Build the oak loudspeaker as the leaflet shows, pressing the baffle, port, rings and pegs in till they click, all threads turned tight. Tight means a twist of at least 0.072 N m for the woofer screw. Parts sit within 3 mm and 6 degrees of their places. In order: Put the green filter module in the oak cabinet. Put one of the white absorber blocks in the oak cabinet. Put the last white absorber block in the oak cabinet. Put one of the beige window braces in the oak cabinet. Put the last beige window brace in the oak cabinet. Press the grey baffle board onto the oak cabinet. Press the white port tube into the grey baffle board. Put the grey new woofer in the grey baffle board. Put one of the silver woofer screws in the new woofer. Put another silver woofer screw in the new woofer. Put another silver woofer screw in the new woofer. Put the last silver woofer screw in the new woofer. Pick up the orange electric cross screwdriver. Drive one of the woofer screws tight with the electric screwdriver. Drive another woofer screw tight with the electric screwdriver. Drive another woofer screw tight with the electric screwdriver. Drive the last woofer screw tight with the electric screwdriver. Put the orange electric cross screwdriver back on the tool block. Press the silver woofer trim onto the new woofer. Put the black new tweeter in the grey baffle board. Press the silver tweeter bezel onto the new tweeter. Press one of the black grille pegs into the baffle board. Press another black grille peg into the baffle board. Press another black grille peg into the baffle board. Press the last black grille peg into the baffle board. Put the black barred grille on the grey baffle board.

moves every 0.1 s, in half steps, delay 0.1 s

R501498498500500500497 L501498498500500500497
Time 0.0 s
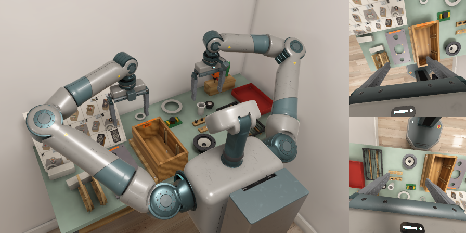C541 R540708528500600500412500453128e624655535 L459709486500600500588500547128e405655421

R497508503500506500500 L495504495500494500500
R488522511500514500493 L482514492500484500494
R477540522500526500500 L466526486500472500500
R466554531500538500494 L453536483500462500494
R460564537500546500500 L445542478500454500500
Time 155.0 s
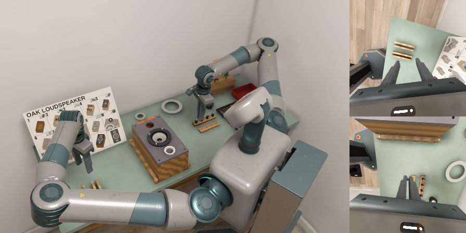C541 R537755539500600501458499591008e610675576 L411747451500600500420500560056e421677366

R413438412498458500500e370442474
R412444410500458500500e369448468
R410452409500458502500e369456462
R407468405499456502500e366468457
R407484405498456500500e367480454
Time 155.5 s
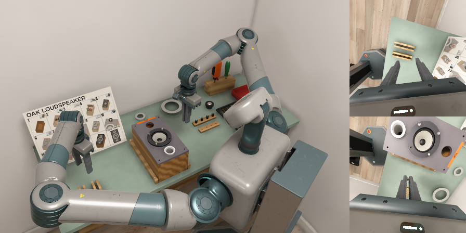C541 R516742518500600501429500571008e581662570 L411747451500600500420500560056e421677366

R420508419498460500500
R439526437498470500500
R464538463499482502500
R486536483
R499526496
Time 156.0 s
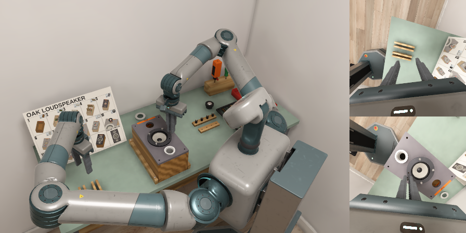C541 R500743502501600500413500550008e558661562 L411747451500600500420500560056e421677366

hold
hold
hold
R502498500
hold
hold
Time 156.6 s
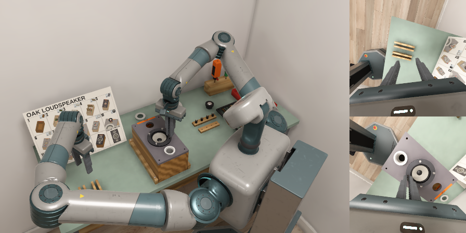C541 R499747501500600500413500549008e557663562 L411747451500600500420500560056e421677366

hold
R504498501
hold
hold
R504500501
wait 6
R499504494
R496510491
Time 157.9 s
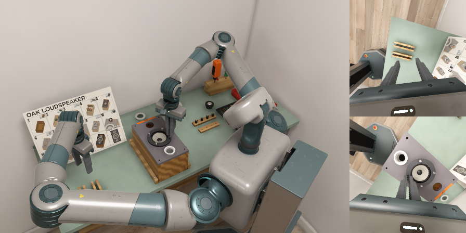C541 R499747502500600500413500549008e557663562 L411747451500600500420500560056e421677366

R496516491
R499516494
R501512498
hold
hold
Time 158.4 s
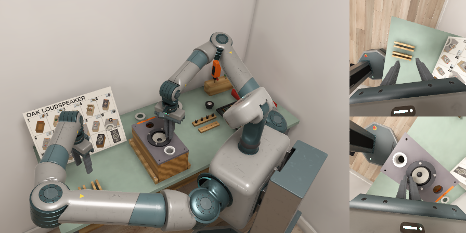C541 R498750500500600500413500549008e554665562 L411747451500600500420500560056e421677366

hold
R502504501
R502510501
R502514500
R504514499
R502508500500506500500
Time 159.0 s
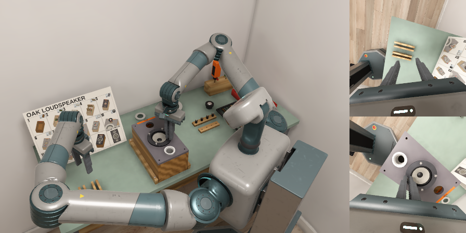C541 R498752500500600500413500549008e554666562 L411747451500600500420500560056e421677366

R502502500500516500500e497494497
R502502500500526500500
R502502500500534500500
R502502501500538500500
R502502501500540500500
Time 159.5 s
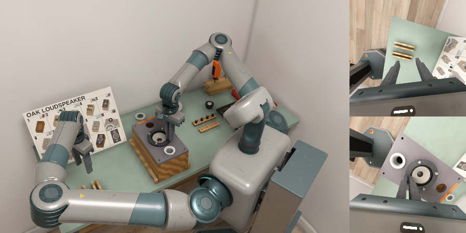C541 R498753500500600500418500558008e554665562 L411747451500600500420500560056e421677366

R502502501500540500500
R502502501500536500500
R502502501500528500500
R502502500500520500500
hold
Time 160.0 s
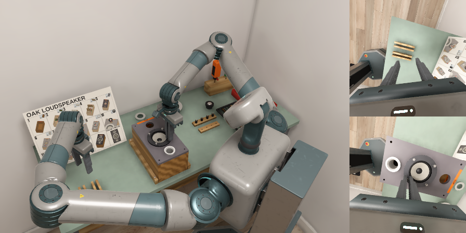C541 R498753500500600500439500579008e554664561 L411747451500600500420500560056e421677366

R502502500500506500500
hold
hold
hold
R502502500500500500511
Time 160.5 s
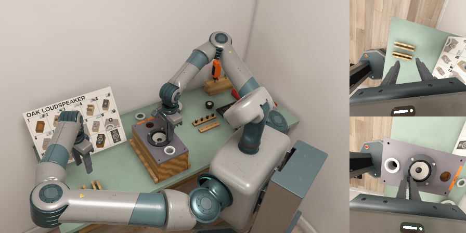C541 R498753500500600500443500582008e554663561 L411747451500600500420500560056e421677366

hold
hold
R504498501
R504486501
R504466501
R509446512500500502503e527472500
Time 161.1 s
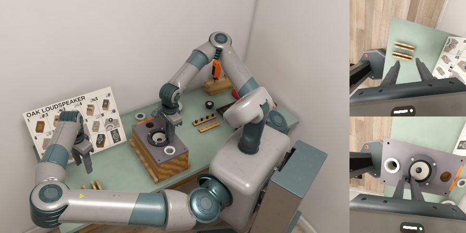C541 R498753500500600500443500582019e554663561 L411747451500600500420500560056e421677366

R518436531e549470508
R531442560500502500504e576482525
R547456589e598502540
R556470612500502500505e612518547
R562478621500502500500e620526545
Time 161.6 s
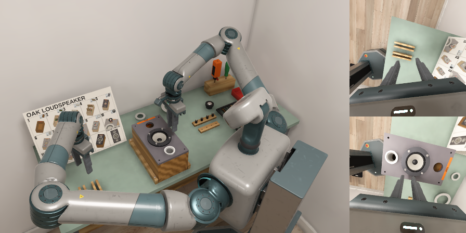C541 R503742509500600500443500582026e566659564 L411747451500600500420500560056e421677366

R563482623500504500504e619530539
R563482623e614530530
R561482623502504500505
R563482623
R561482621502502500504
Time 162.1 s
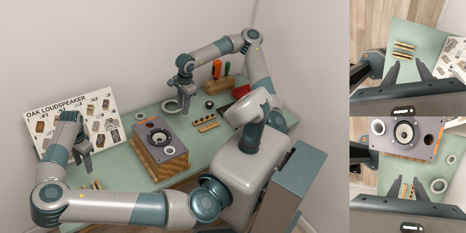C541 R515737535499600499445500584040e593665572 L411747451500600500420500560056e421677366

R561482621502502500500e588530507
R561480621502504500505e579526503
R562480621e574526500
R562480621501504498504e564524499
R561482623e555526499
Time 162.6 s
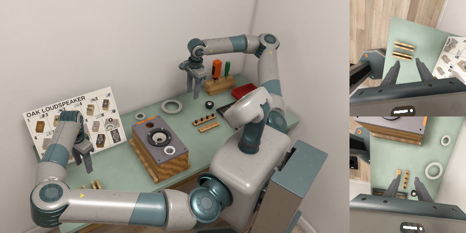C541 R528734562499600500447500585049e613672574 L411747451500600500420500560056e421677366

R561482623502504500505e545522497
R561480621e538518497
R561480621502504500504e530514497
R561480621e522508497
R559480622502502500505e510508500
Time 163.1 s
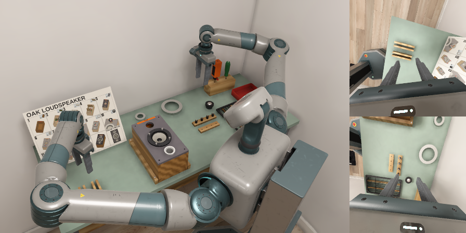C541 R542730588499600499449500586062e625677573 L411747451500600500420500560056e421677366

R559480622502502500500e502506501
R559480622504504499500e496500501
R559482622
R559484622504504499503
R559486622
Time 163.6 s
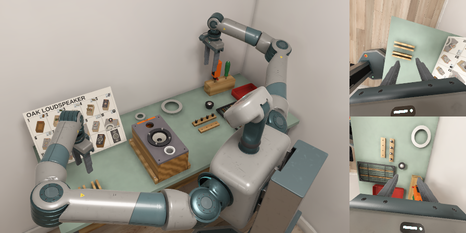C541 R554726615499600499451500587067e627678573 L411747452500600500420500560056e421677366

R555488616
R550490605502502500500
R539496583
R525506553504502499500
R511512526
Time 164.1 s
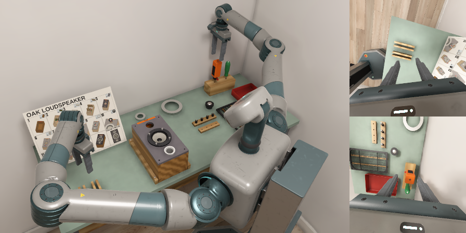C541 R566725639499600498452501588070e619677575 L411747452500600500420500560056e421677366

R502508510
hold
hold
hold
hold
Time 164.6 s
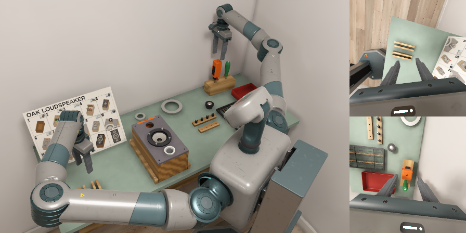C541 R568727643500600500453500588070e617678575 L411747452500600500420500560056e421677366

hold
R497496495
hold
R497496495
hold
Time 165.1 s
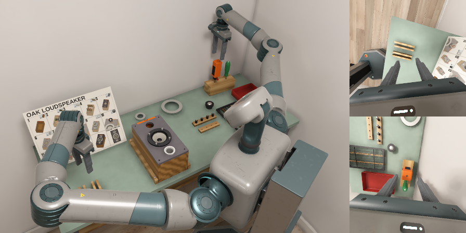C541 R567727643500600500453500588070e617678575 L411747452500600500420500560056e421677366

hold
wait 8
R505516495500502500490
R506536492500502500488
R507562494
R503578495500502500500e513528503
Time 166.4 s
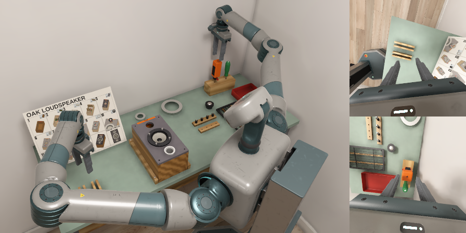C541 R567729642500600500453500588058e619679575 L411747451500600500420500560056e421677366

R501590496
R501596496
R501588496
R501574496
R501554496
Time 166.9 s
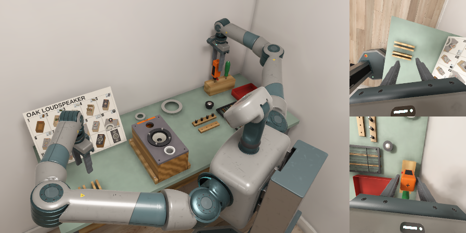C541 R568748642500600500454500589058e622686576 L411747452500600500420500560056e421677366

R500536498
R500518498
hold
hold
hold
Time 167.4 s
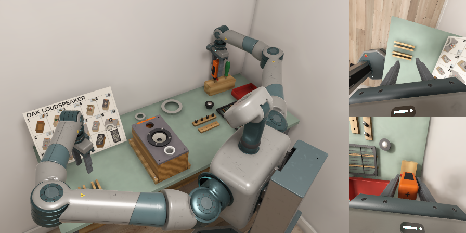C541 R568757642500600500454500589058e623689576 L411747452500600500420500560056e421677366

R501498496500500500460
R501498496500500500460
R501498496500500500460
R501496496500500500490
R501496496500500500490
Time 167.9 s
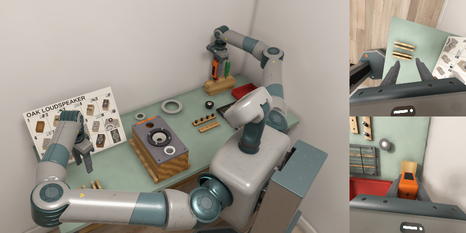C541 R568757642500600500454500589042e623689576 L411747452500600500420500560056e421677366

R501496496500500500490
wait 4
R501474496
R501450496
R499424496
R499412496
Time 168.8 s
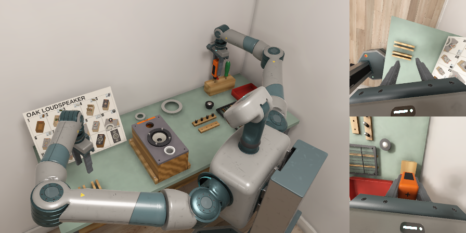C541 R568756642500600500454499589042e624689576 L411747452500600500420500560056e421677366

R499406496
R498406492e479458497
R484414469
R465422441
R447440410
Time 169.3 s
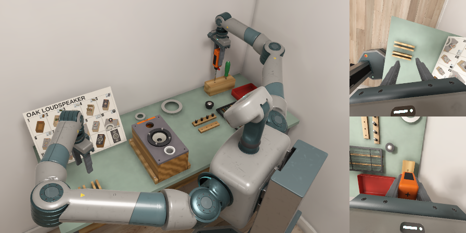C541 R567736641499600500454500589042e622681575 L411747452500600500420500560056e421677366

R436456390
R430468381
R429472377e495484497
R426472376e485478498
R426472376e477476499
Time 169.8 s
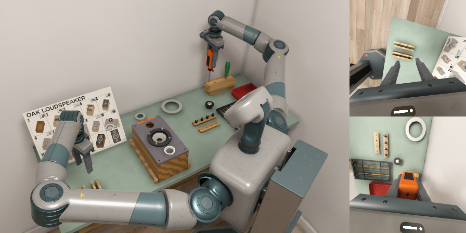C541 R554727619500600501454499589042e624678574 L411747452500600500420500560056e421677366

R426472376498498500500e469474499
R426474376e461474501
R426474376e454468499
R426474376e446466499
R426474376e442464498
